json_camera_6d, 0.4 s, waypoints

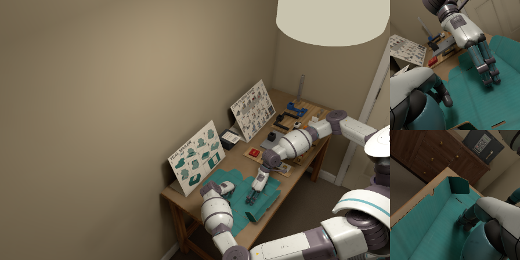R 374 388 1753, 0 71 70, -66 53 -54, 119, tips 21 -11 151, 30 130 153, 6 130 154. L 195 400 1716, 14 68 72, -60 64 -49, 26, tips 24 -26 132, 25 -92 135, 8 -54 93. Base. Camera 1493, -8 -74 -66
{"right": {"position": [0.374, 0.388, 1.753], "rotation": [0.751, 0.467, -0.466, -0.660, 0.527, -0.535], "gripper": 0.119, "thumb": [0.021, -0.011, 0.151], "index": [0.030, 0.130, 0.153], "middle": [0.006, 0.130, 0.154]}, "left": {"position": [0.195, 0.400, 1.716], "rotation": [0.790, 0.361, -0.496, -0.597, 0.638, -0.487], "gripper": 0.026, "thumb": [0.024, -0.026, 0.132], "index": [0.025, -0.092, 0.135], "middle": [0.008, -0.054, 0.093]}, "base": [0.000, 0.000, 0.000]}

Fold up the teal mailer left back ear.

{"right": {"position": [0.377, 0.398, 1.762], "rotation": [0.759, 0.451, -0.469, -0.651, 0.543, -0.531], "gripper": 0.117, "thumb": [0.023, -0.008, 0.152], "index": [0.030, 0.130, 0.154], "middle": [0.009, 0.128, 0.156]}, "left": {"position": [0.216, 0.391, 1.743], "rotation": [0.790, 0.361, -0.496, -0.596, 0.643, -0.481], "gripper": 0.028, "thumb": [0.024, -0.025, 0.133], "index": [0.025, -0.092, 0.135], "middle": [0.008, -0.054, 0.093]}, "base": [0.000, 0.000, 0.001]}
